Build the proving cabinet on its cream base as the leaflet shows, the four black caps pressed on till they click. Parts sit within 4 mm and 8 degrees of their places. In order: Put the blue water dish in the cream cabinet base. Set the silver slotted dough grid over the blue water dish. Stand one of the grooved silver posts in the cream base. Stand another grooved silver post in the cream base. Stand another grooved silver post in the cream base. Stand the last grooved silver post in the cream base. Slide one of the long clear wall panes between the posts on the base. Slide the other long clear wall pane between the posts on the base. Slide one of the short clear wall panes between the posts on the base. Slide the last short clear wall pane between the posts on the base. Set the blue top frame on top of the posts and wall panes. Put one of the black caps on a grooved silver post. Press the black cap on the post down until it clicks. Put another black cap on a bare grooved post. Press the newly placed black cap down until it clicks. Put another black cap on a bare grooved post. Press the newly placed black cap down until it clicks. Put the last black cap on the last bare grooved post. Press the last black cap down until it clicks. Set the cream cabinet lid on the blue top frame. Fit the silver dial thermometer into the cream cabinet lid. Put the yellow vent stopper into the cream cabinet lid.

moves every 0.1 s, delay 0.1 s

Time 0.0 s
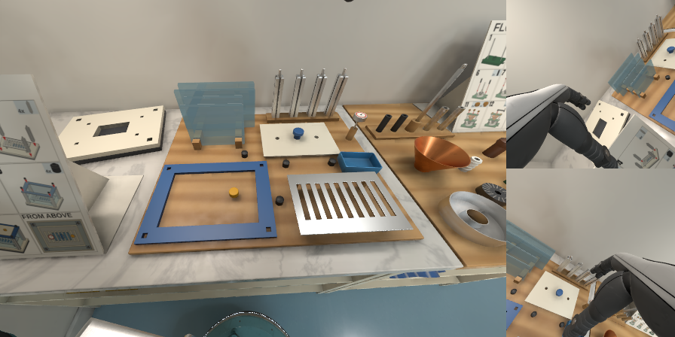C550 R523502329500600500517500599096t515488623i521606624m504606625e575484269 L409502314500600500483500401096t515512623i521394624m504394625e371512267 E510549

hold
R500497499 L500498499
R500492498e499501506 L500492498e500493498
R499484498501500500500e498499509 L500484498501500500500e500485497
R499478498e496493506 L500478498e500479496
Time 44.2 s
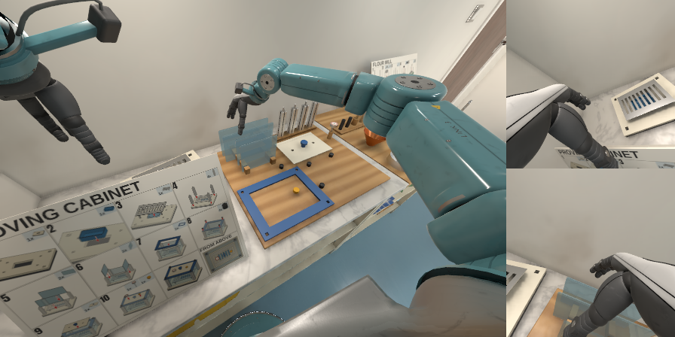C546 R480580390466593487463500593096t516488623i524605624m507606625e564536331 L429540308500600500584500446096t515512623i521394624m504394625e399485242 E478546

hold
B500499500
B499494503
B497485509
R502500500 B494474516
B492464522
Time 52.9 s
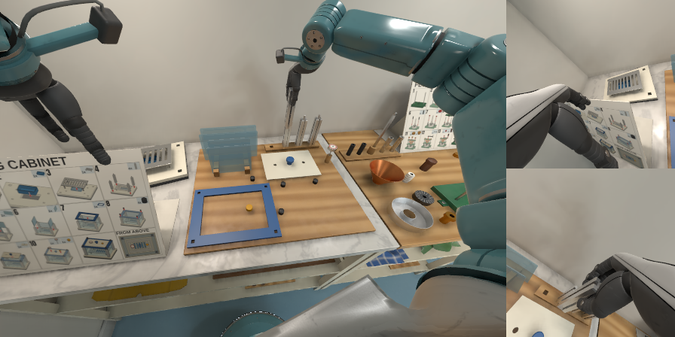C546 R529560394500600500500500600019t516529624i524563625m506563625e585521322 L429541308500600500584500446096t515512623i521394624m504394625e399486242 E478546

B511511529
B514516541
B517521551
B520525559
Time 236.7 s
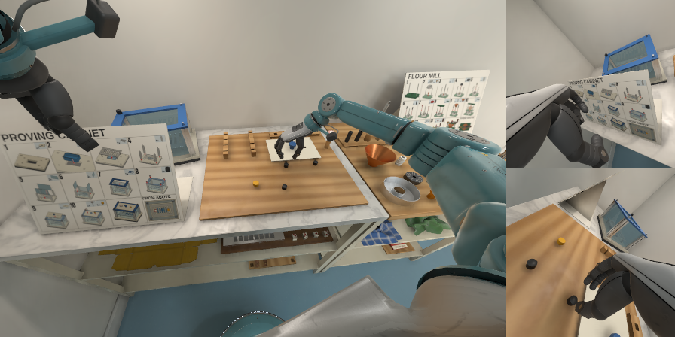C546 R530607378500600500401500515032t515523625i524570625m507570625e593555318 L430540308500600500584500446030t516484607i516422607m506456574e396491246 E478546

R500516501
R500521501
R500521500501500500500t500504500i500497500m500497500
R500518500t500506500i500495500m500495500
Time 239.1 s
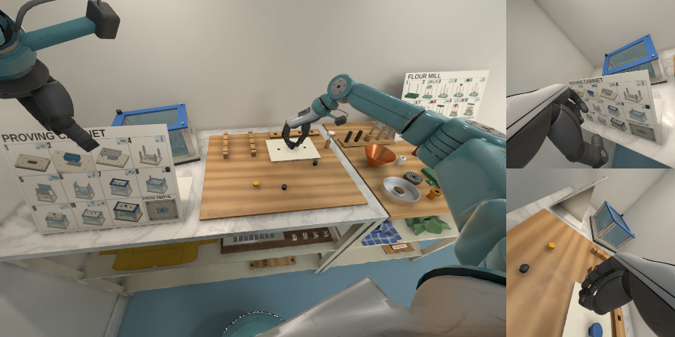C546 R534592381500600500402500521009t515535624i524559625m506559625e595550318 L430540308500600500584500446030t516484607i516422607m506456574e395491246 E478546

R509460507500504500500
R507466506500504500500
R505473504
R505480503500502500500
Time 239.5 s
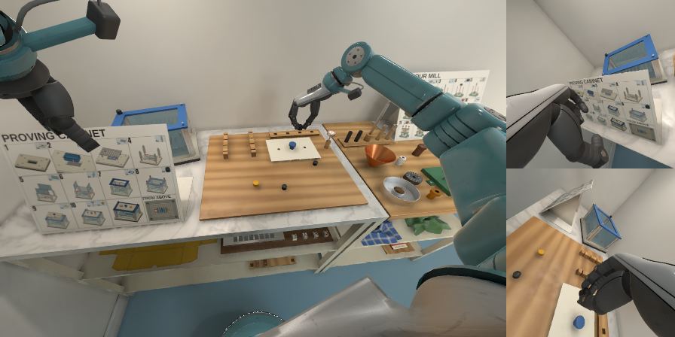C546 R538576383500600501403500526009t515535624i524559625m506559625e595544319 L430540308500600500584500446030t516484607i516422607m506456574e396491246 E478546

R503489502
hold
hold
hold
B503501504
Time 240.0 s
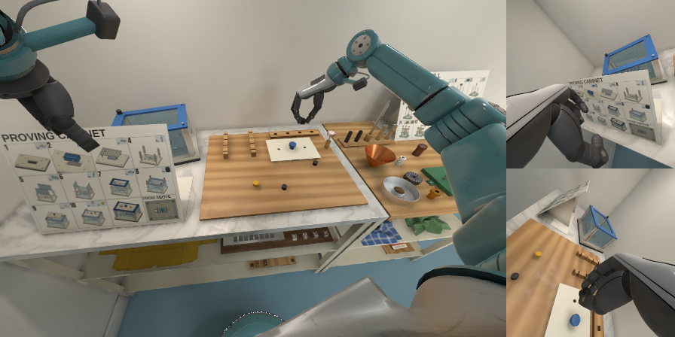C546 R539572384500600500404500527009t515535624i524559625m506559625e594542320 L430540308500600500584500446030t516484607i516422607m506456574e396491246 E478546

B510505514
B519510528
B529515542
B537519554
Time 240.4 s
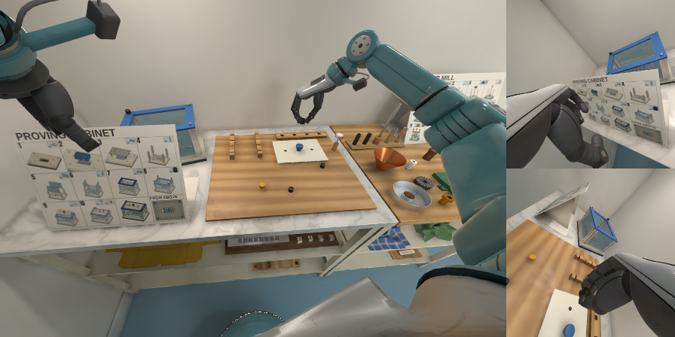C546 R539572384500600501404499527009t515535624i524559625m506559625e593543320 L429540308500600500584500446030t516484607i516422607m506456574e395491246 E478546

B543523563
R499500500 B546525568
B548526570
B547526570
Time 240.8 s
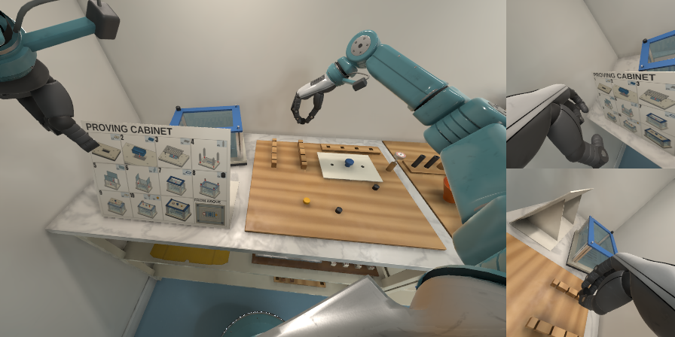C546 R539572384500600500404500527009t515535624i524559625m506559625e594542319 L429540308500600500584500446030t516484607i516422607m506456574e395491246 E478546

B544525566
B539522559
B533517549
B524512536
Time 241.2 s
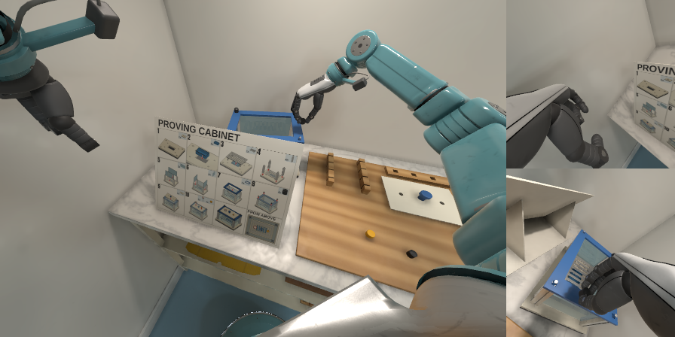C546 R539572384500600500404500527009t515535624i524559625m506559625e594542319 L430540308501600500584499446030t516484607i516422607m506456574e396491246 E478546

B515508522
hold
hold
hold
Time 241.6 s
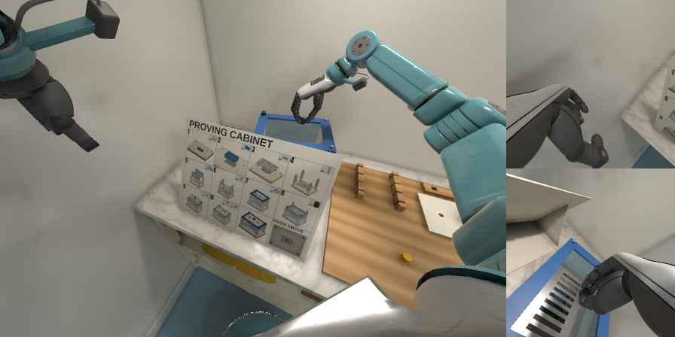C546 R539572384500600500404500527009t515535624i524559625m506559625e595542319 L430540308501600500584499446030t516484607i516422607m506456574e396491246 E478546

hold
hold
Rt500509498i499493498
hold
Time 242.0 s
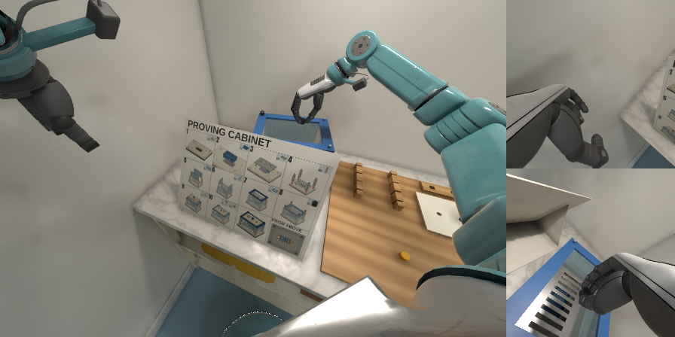C546 R539572384500600500404500527009t515535624i524559625m506559625e594542319 L430540308500600500584500446030t516484607i516422607m506456574e396491246 E478546

hold
hold
R510497507500504500500
R521494514500509500500
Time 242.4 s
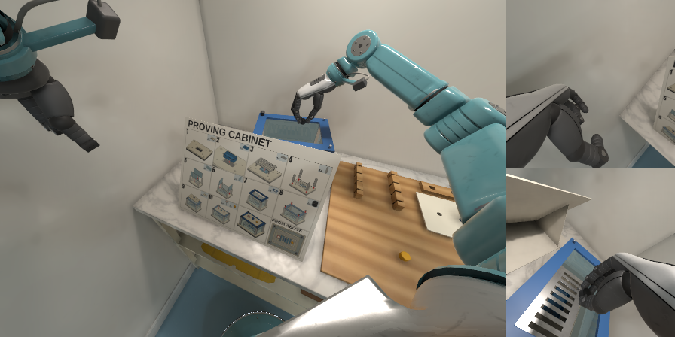C546 R539572384500600500404500527009t514534625i524558625m506559625e594542320 L430540308500600500584500446030t516484607i516422607m506456574e396491246 E478546

R532491521500513500500
R538489526500516500500t502510497
R542488529500518500500
R541491528500517500500
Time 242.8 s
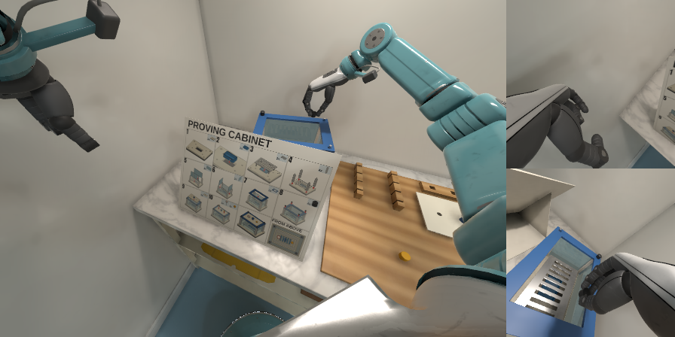C546 R551568392500600500410500544009t514534625i524558625m506559625e594540320 L430540308500600500584500446030t516484607i516422607m506456574e395491246 E478546

R531504521500513500500
R519518513500508499500
R509523506500504499500
R503519503
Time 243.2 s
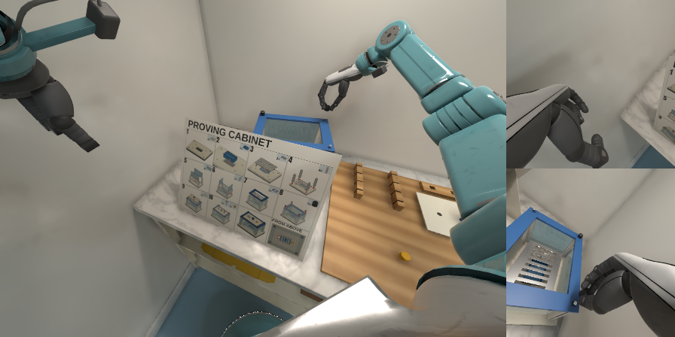C546 R564570401499600499420500560009t515534624i524558625m506559625e591539321 L430540308500600500584500446030t516484607i516422607m506456574e395491246 E478546

R501511500
R500504500
hold
hold
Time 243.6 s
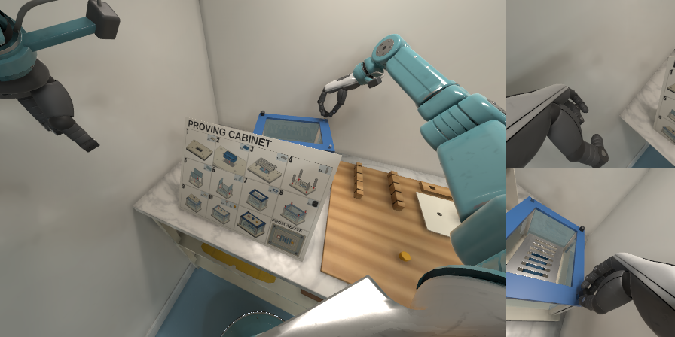C546 R565575402500600500421500561009t515534624i524558625m506559625e592541321 L430540308500600500584500446030t516484607i516422607m506456574e395491246 E478546

R500501501
R500503501
R500505501
R500506501
R500506501
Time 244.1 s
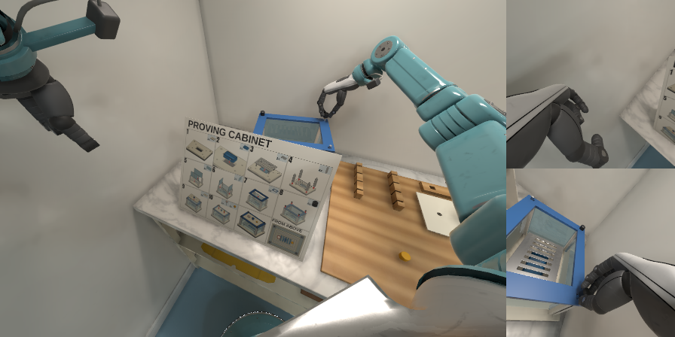C546 R565576402500600500421500561009t515534624i524558625m506559625e592542321 L430540308500600500584500446030t516484607i516422607m506456574e395491246 E478546

R500505500
R500505500
hold
hold
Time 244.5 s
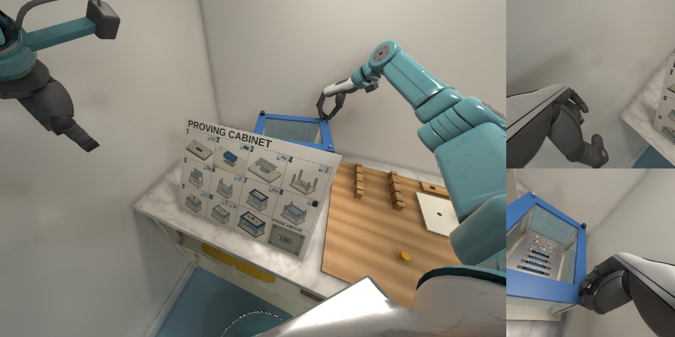C546 R565579402500600500421500561009t515534624i524558625m506559625e592543321 L430540308500600500584500446030t516484607i516422607m506456574e395491246 E478546

hold
hold
Rt503510497i498493498
R501500499
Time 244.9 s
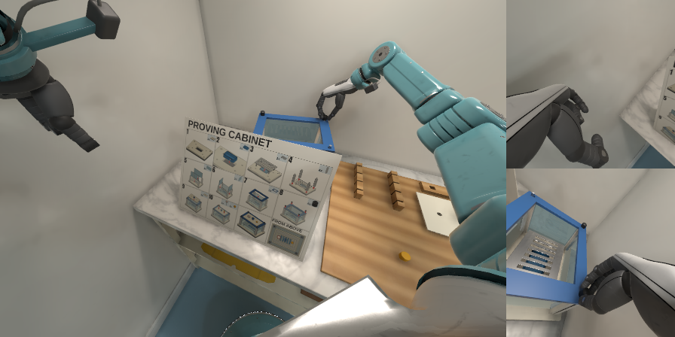C546 R565579402500600500421500561009t515534624i524559625m506559625e592543321 L430540308500600500584500446030t516484607i516422607m506456574e395491246 E478546

hold
hold
hold
Rt501506498i499496498m500498499
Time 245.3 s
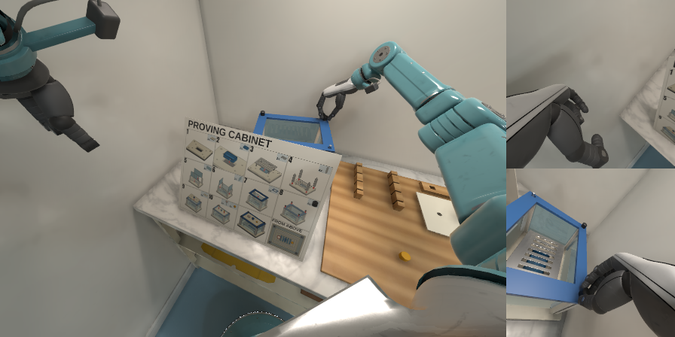C546 R565579402500600500421500561009t516534625i524559626m506558625e592543321 L430540308500600500584500446030t516484607i516422607m506456574e395491246 E478546

Rt500501500i500499500m500499500
Rt500499500i500501500m500501500
R500499501t500499500i500502500m500502500
R500496501t500498500i500502500m500503500
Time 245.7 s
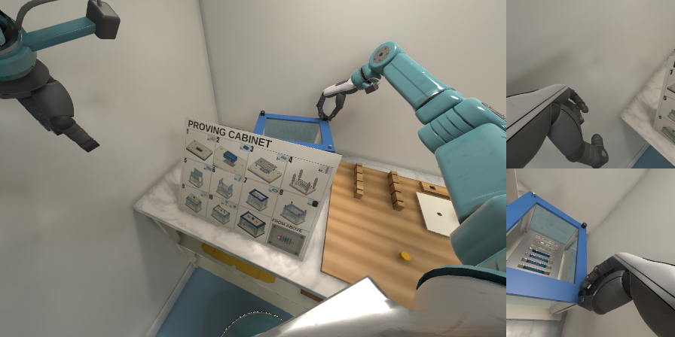C546 R565579402500600500421500561012t516532625i524560626m506559625e592543321 L430540308500600500584500446030t516484607i516422607m506456574e395491246 E478546

R499493500501500500500t500498500i500503500m500503500
R498491500503500499500t500494500i500507500m500507500
R497490502504500498500t500493500i500508500m500508500e505493497
R493492505505500497500e503494497
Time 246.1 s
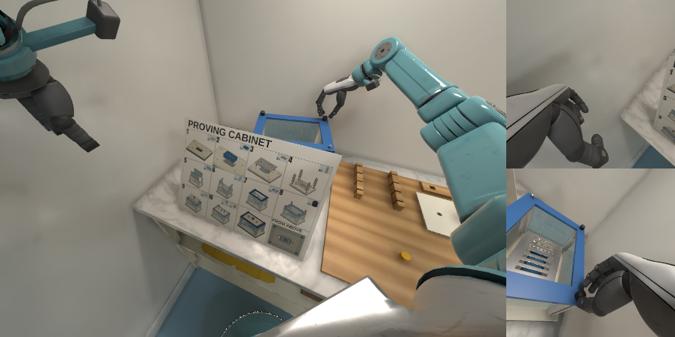C546 R565576403501600502421499561022t516528625i524566626m506565625e593542320 L430540308500600500584500446030t516484607i516422607m506456574e395491246 E478546

R490495507506500497500t499497500i500502500e500499500
R489499507505500498500
R491501507
R495504504
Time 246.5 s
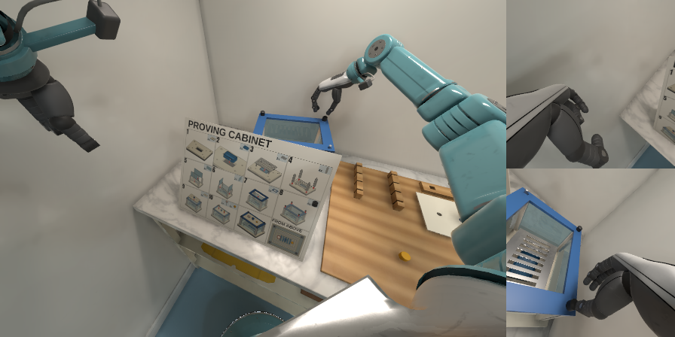C546 R561574406504599509421498561030t515524625i524569626m506569625e593541320 L430540308500600500584500446030t516484607i516422607m506456574e395491246 E478546

R498506502
R500507500
R501508499
R501512499
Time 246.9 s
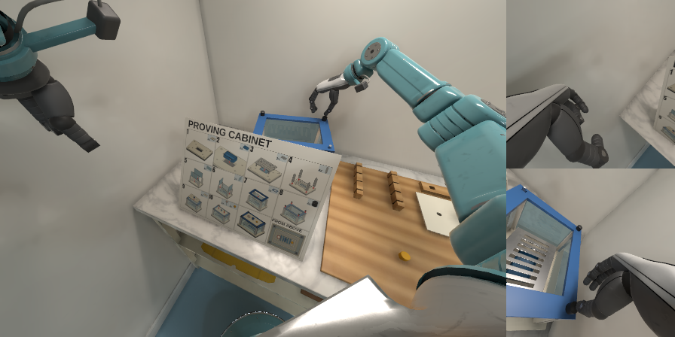C546 R560576407504599510421497561030t514525625i524569626m506569625e592542321 L430540308500600500584500446030t516484607i516422607m506456574e396492246 E478546

R502514500
Rt502499500
R502513501t503498500
Rt504497501
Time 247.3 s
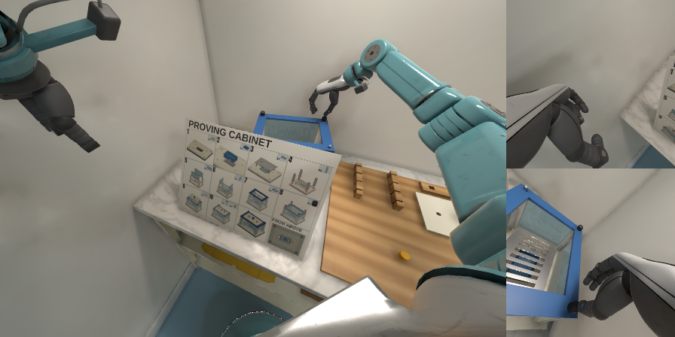C546 R560576407504599510421497561028t513526623i524569626m506569625e592542321 L430540308500600500584500446030t516484607i516422607m506456574e396492247 E478546

hold
R501512501
R501508501t505496502
R500504502
R500500502t504496501
R500495500t503496501i500501500m500501500
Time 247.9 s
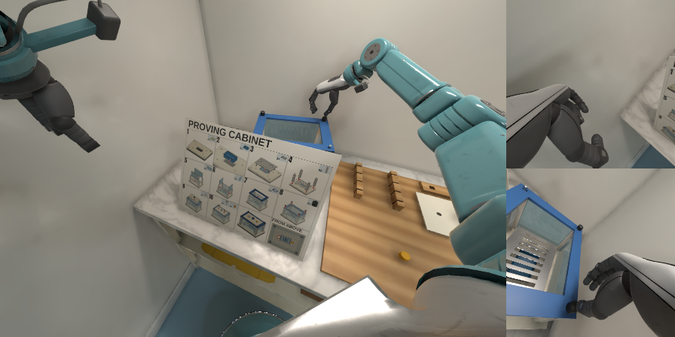C546 R560576407505599509421498561030t516525625i524569626m506569625e592542321 L430540308500600500584500446030t516484607i516422607m506456574e395492246 E478546

R500485499t502497500
R500477498501499501500t499500500
R497480489500494500500t497502499
R494488481500488500500
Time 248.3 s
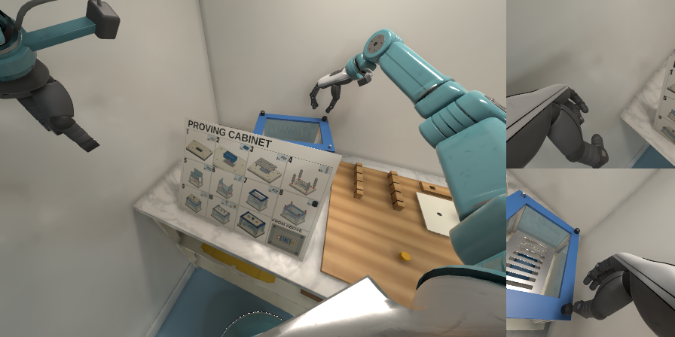C546 R560570406504599510420497561034t518521625i524570626m506570625e591540322 L430540308500600500584500446030t516484607i516422607m506456574e395491246 E478546

R493499478500486500500
R493507478500487500500
R493509482500490500500
R495508486499492500500
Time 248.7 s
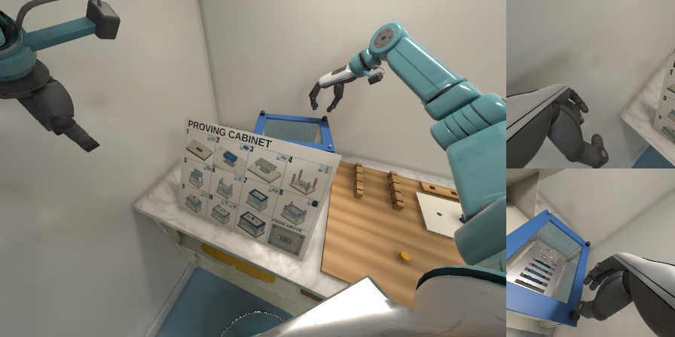C546 R557569397503599511411497545032t515523624i524570626m506570625e596541318 L430540308500600500584500446030t516484607i516422607m506456574e395491246 E478546

R498505492
hold
hold
hold
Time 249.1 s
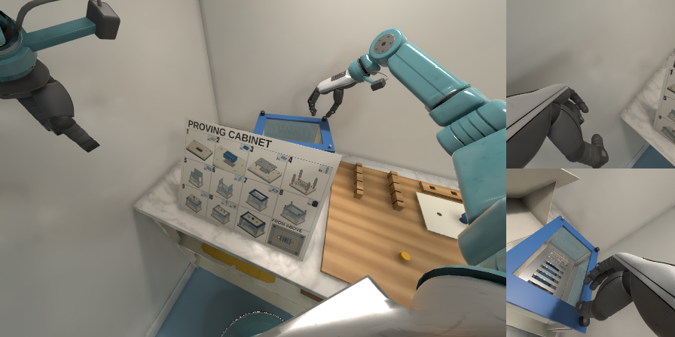C546 R556571394502599510408498539032t515523624i524570626m506570625e598542317 L430540308500600500584500446030t516484607i516422607m506456574e395491246 E478546

B497499497
B490495486
B480489472
B469484458
R503500499 B460480447
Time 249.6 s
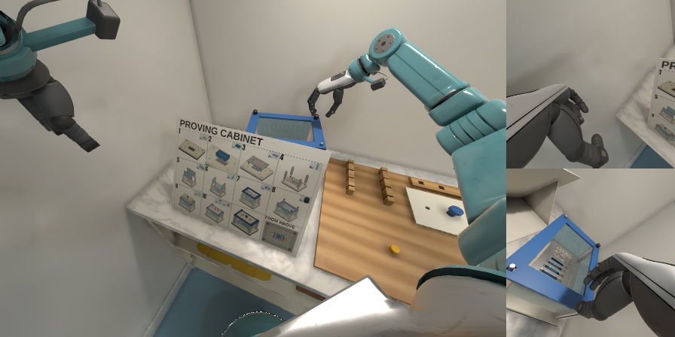C546 R556571393502599510408498539032t515523624i524570626m506570625e599542317 L430540308501600500584499446030t516484607i516422607m506456574e396491246 E478546

B453478438
B449476432
B447476429
B447476429
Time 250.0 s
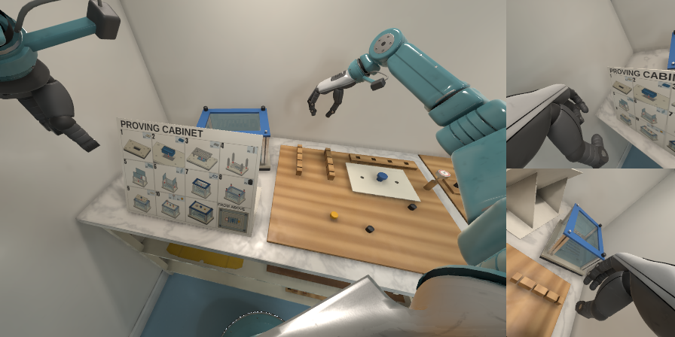C546 R556571394502599510408498539032t515523624i524570626m506570625e598542317 L430540308500600500584499446030t516484607i516422607m506456574e396491246 E478546

B449477432
R499499500500499500500 B454478438
B461481448
R498500501500500500500 B470485459
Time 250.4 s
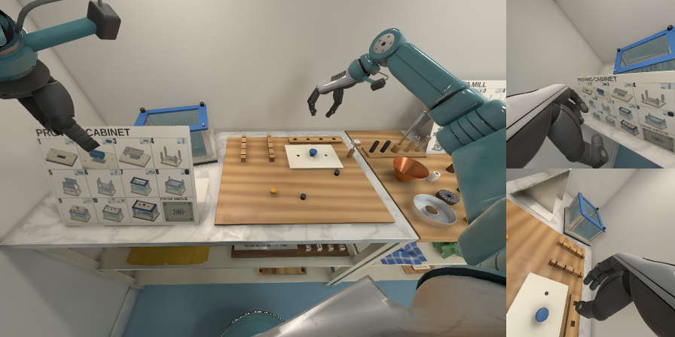C546 R556571394501599510408497539032t515523624i524570626m506570625e597542317 L429540308500600500584500446030t516484607i516422607m506456574e395491246 E478546

B480490472
B491496487
R498501501
hold
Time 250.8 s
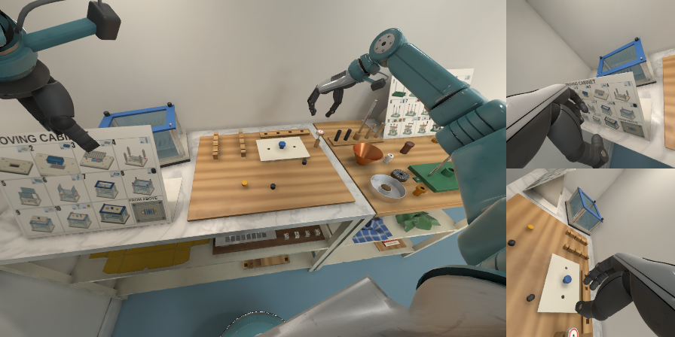C546 R556571394501599511408497539032t515523624i524570626m506570625e597542318 L429540308500600500584500446030t516484607i516422607m506456574e395491246 E478546

hold
hold
hold
hold
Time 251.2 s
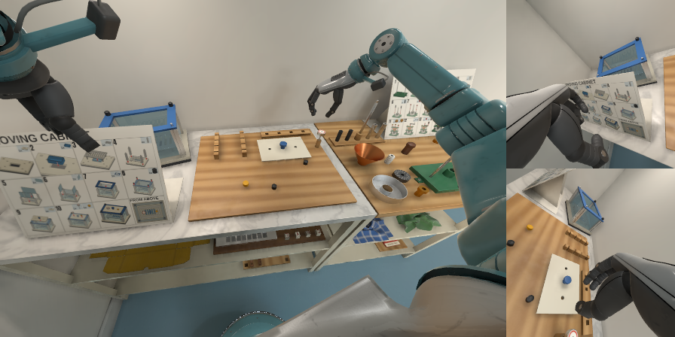C546 R556571394501599510408497539032t515523624i524570626m506570625e598542317 L430540308500600500584500446030t516484607i516422607m506456574e395491246 E478546

R498511497499498500500
R497524493498495500500
R496537489497492500500
R494544487496491500500
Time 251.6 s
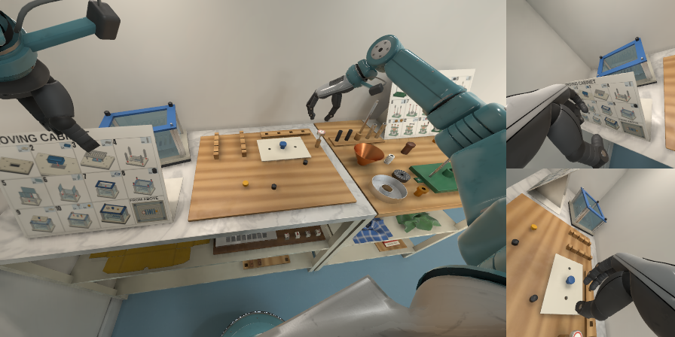C546 R555576392501600509407498536032t515523624i524570626m506570625e598544317 L430540308500600500584500446030t516484607i516422607m506456574e395491246 E478546

R493548485496490500500
R493547486496490500500
R495541487497491500500
R496533490497493500500
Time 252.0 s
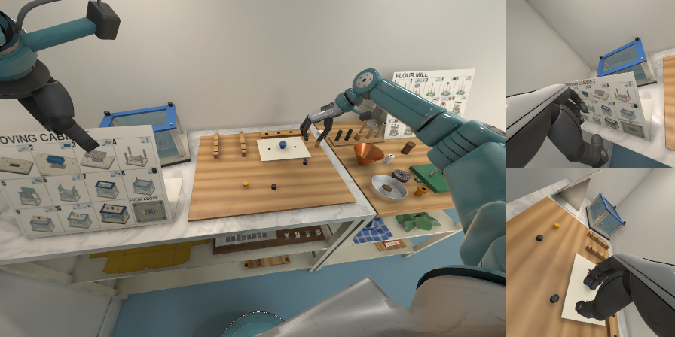C546 R553595386501600504402500522032t515523624i524570626m506570625e598551315 L430540308500600500584500446030t516484607i516422607m506456574e395491246 E478546

R497524493498495500500
R497517495498496500500
R498509497
hold
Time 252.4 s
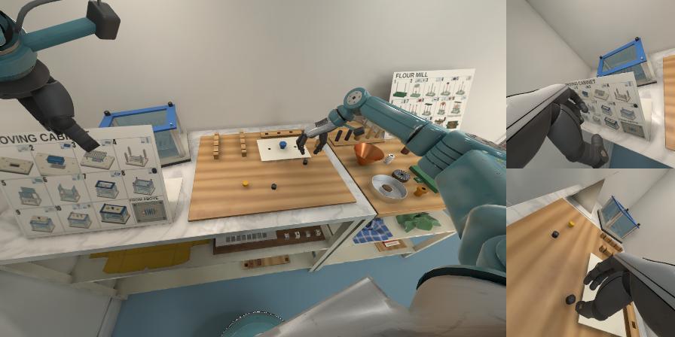C546 R551606383500600500401500514032t515523624i524570626m506570625e597556316 L430540308500600500584500446030t516484607i516422607m506456574e395491246 E478546

hold
hold
R501508500e500499500
R500516501
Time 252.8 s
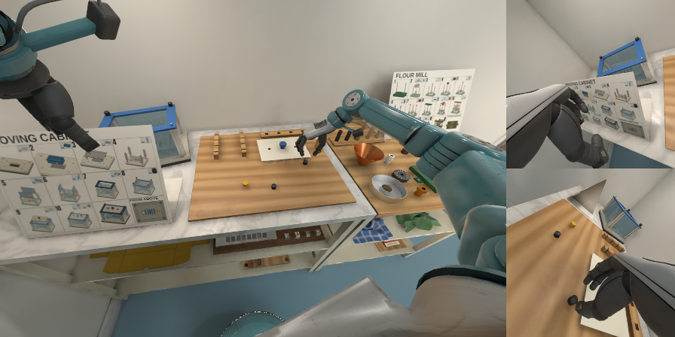C546 R551607382500600500401500513032t515523624i524570626m506570625e597556316 L430540308500600500584500446030t516484607i516422607m506456574e395491246 E478546

R500520501
R500521500t500502500i500495500m500497500
R500518500501500501500t500505500i500493500m500495500
R500513500i500493499m500495500
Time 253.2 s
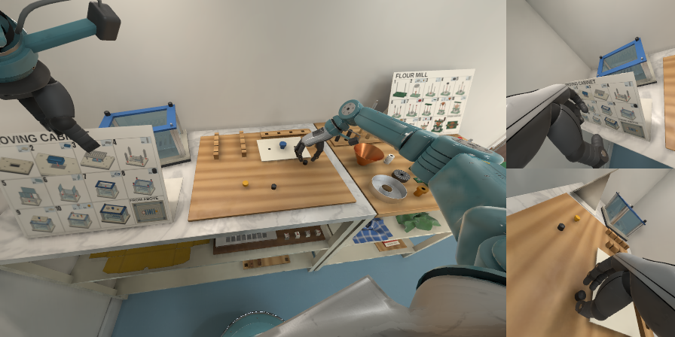C546 R551616382500600500401500513029t515524624i524568626m506569625e595558316 L430540308500600500584500446030t516484607i516422607m506456574e395491246 E478546

R500507501t500504500i500493499m500495500
Rt500504500i500494500m500495500
Rt500504500m500495500
Rt500504500i500495500m500495500
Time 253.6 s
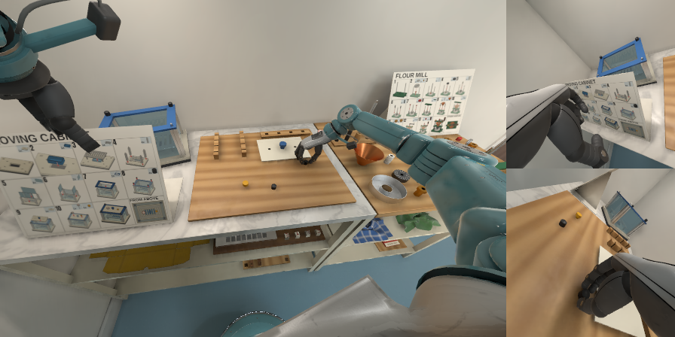C546 R551619383499600500401499513016t516530624i524560626m506562626e595560316 L430540308500600500584500446030t516484607i516422607m506456574e395492246 E478546

Rt500504500i500494500m500495500
Rt500499500i500499500m500494500
Rt500503499i499498499m500499499
Rt500508498i499497498m500498498
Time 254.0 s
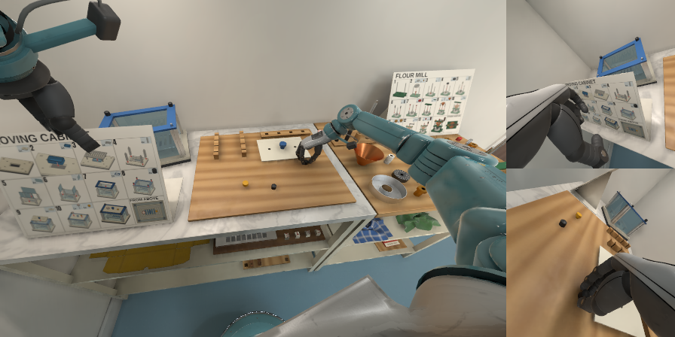C546 R551619383499600501401499513012t515530625i525557626m506557626e595560316 L430540308500600500584500446030t516484607i516422607m506456574e395492246 E478546

Rt501511497i499496498
Rt501509498i499496499
Rm500496499
hold
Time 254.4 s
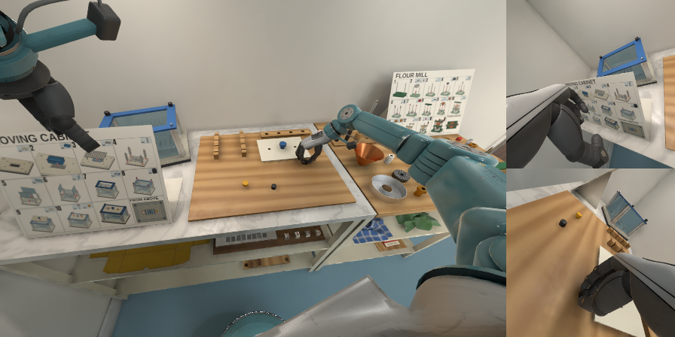C546 R551619383500600501401499513010t515532624i524557626m507559625e595560316 L430540308500600500584500446030t516484607i516422607m506456574e395492246 E478546

hold
R499500500
hold
hold
hold
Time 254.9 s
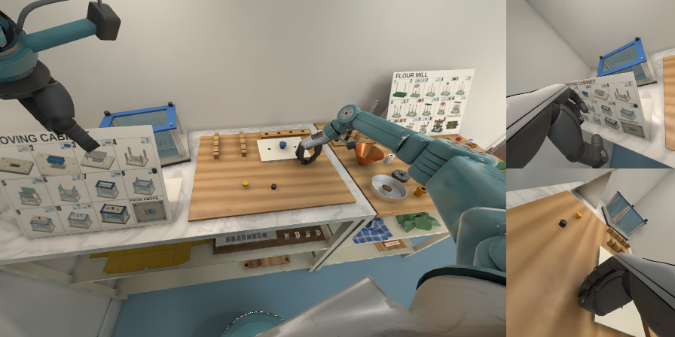C546 R551619383500600501401499513010t515532624i524557626m507558626e595560316 L430540308500600500584500446030t516484607i516422607m506456574e395492246 E478546

R498488500
R494475501500502500500
R482468502500506500500
R469468503500509500500
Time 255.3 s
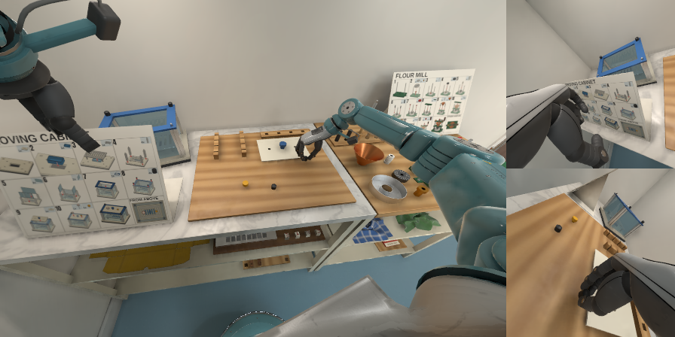C546 R549612383500600501401500515010t515532624i524557626m507558626e596558316 L430540308500600500584500446030t516484607i516422607m506456574e395492246 E478546

R459469504500512500500
R454471505500513500500e489489510
R453472505500514500500
R453471505500514501500
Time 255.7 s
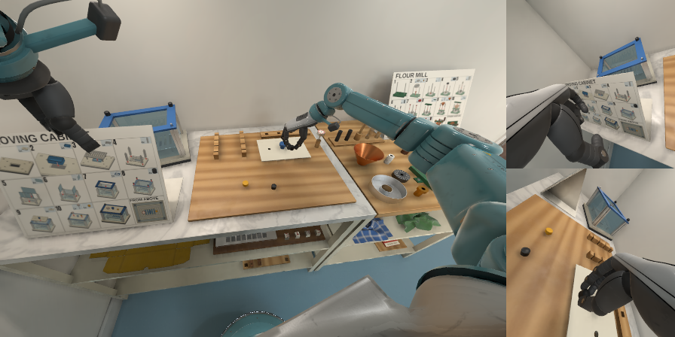C546 R531599385500600501405500532010t515532624i524557626m507558626e593554319 L430540308500600500584500446030t516484607i516422607m506456574e395492246 E478546

R453472505500514501500
R453472505500514500500t501509498m499496498
R454472505500514500500
R454472505500514501500
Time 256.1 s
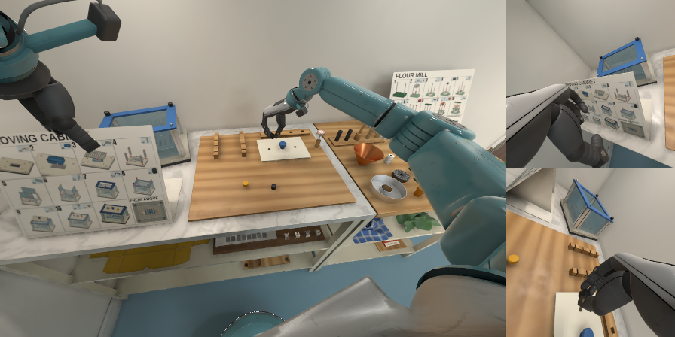C546 R511587387500600500414500551010t515532624i524557626m506558626e583550324 L430540308500600500584500446030t516484607i516422607m506456574e395492246 E478546

R455473504500513501500i499495498
R457474504500513500500e465481511
R462477504500511500500e466482509
R468480504501510500500
